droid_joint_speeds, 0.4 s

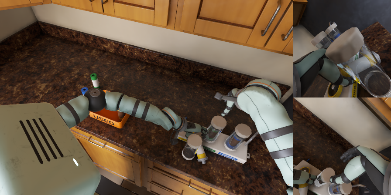R joints 93 83 -62 102 113 -87 73, 537 -296 286, 0 14 -99, 100 -2 -1, 54, tips 13 6 105, 18 72 105, 3 73 105. L joints 92 10 -82 70 67 -35 54, 499 -250 68, 6 -30 -95, -57 77 -28, 50, tips 13 -8 105, 18 -70 105, 3 -71 105. Torso joints 274. Base. Camera 78 -210 777, 57 29 -77, 46 -89 1

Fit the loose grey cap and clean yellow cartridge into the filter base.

[0.00, 0.00, 0.00, 0.00, 0.00, 0.00, 0.00, 0.33, 0.000, 0.000, 0.000, 0.000, 0.000, 0.000, 0.000, 0.000, 0.000, -0.03, -0.05, -0.01, -0.06, -0.04, 0.03, -0.01, 0.42, 0.000, -0.008, 0.000, 0.000, 0.009, -0.001, 0.000, 0.006, 0.001, 0.000, 0.000, 0.000, 0.000]
